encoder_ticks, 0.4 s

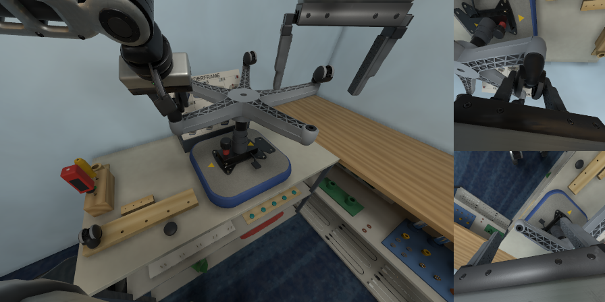R joints 134 25 -102 90 -50 98 -117, 395 -84 525, 0 0 -100, 0 100 0, 110. L joints 133 48 -111 124 85 -85 92, 438 202 448, 54 18 -82, -32 95 -1, 47. Torso joints 478. Base. Head 10 44. Camera 120 15 615, 71 13 -69, 17 -98 0
3574,2331,882,3067,1474,3160,716,110,3563,2591,787,3462,3018,1081,3095,47,478,0,0,2048,2162,2546

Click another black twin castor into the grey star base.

3573,2331,881,3066,1473,3160,715,110,3521,2712,770,3341,3010,1205,2696,37,478,0,0,2048,2163,2545
